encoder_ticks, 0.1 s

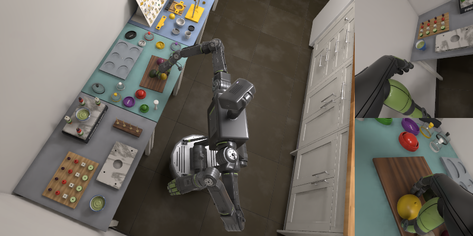R joints 17 92 -51 88 129 -28 -55, 386 -518 31, -1 0 -100, 92 40 -1, 56, tips 15 11 124, 24 82 125, 7 82 125, -10 40 66, -22 39 59. L joints 107 93 -55 133 -83 105 -131, 292 367 387, 0 -1 -100, -98 -19 0, 96, tips 15 12 123, 21 -106 124, 4 -106 125, -13 -107 122, -28 -104 102. Torso joints 430. Base. Camera 459 551 1593, -11 -41 -91, -99 -1 12
2246,3092,1471,3053,3513,1729,1425,56,15,11,124,24,82,125,7,82,125,-10,40,66,-22,39,59,3263,3108,1424,3558,1098,3240,559,96,15,12,123,21,-106,124,4,-106,125,-13,-107,122,-28,-104,102,430,0,0,2048

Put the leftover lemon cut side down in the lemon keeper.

2247,3091,1472,3049,3518,1723,1415,47,15,16,124,24,77,125,7,77,125,-10,40,65,-21,39,60,3263,3108,1424,3558,1098,3240,559,96,15,12,123,21,-106,124,4,-106,125,-13,-107,122,-28,-104,102,430,0,0,2048
